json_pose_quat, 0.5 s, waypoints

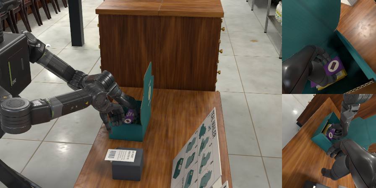R 516 -100 133, 25 -2 -97, 7 100 0, 41, tips 15 19 125, 21 74 125, 4 75 125, -13 75 122, -28 77 109. L 549 95 63, 0 13 -99, -100 4 0, 40, tips 15 -18 124, 21 -73 125, 4 -73 126, -13 -70 121, -27 -70 109. Base. Camera 827 -1425 929, -13 89 -43, 99 14 0
{"right": {"position": [0.516, -0.100, 0.133], "rotation": [0.124, 0.036, 0.992, -0.005], "gripper": 0.041, "thumb": [0.015, 0.019, 0.125], "index": [0.021, 0.074, 0.125], "middle": [0.004, 0.075, 0.125], "ring": [-0.013, 0.075, 0.122], "little": [-0.028, 0.077, 0.109]}, "left": {"position": [0.549, 0.095, 0.063], "rotation": [0.044, -0.692, 0.719, 0.045], "gripper": 0.040, "thumb": [0.015, -0.018, 0.124], "index": [0.021, -0.073, 0.125], "middle": [0.004, -0.073, 0.126], "ring": [-0.013, -0.070, 0.121], "little": [-0.027, -0.070, 0.109]}, "base": [0.000, 0.000, 0.000]}

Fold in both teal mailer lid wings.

{"right": {"gripper": 0.040, "middle": [0.004, 0.074, 0.125]}, "left": {"rotation": [0.043, -0.692, 0.719, 0.044], "gripper": 0.054, "thumb": [0.015, -0.012, 0.124], "index": [0.021, -0.080, 0.125], "middle": [0.004, -0.081, 0.125], "ring": [-0.013, -0.082, 0.122], "little": [-0.027, -0.083, 0.109]}}
